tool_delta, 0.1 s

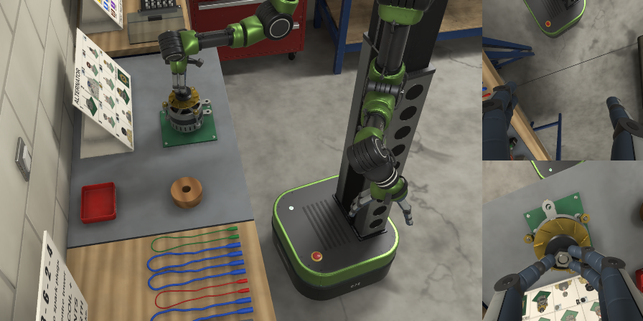R -240 1246 1409, -1 100 -4, -9 -4 -100, 17, tips 0 -19 144, 12 16 146, -12 14 147. L 340 1183 814, 0 100 0, 96 0 -28, 126, tips 0 75 145, 12 -74 147, -12 -74 147. Base. Camera 1439, -2 76 65, 100 3 0

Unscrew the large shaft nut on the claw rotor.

R500500500499502474484t500513495i500486495m500487495 L500500500 B500500500
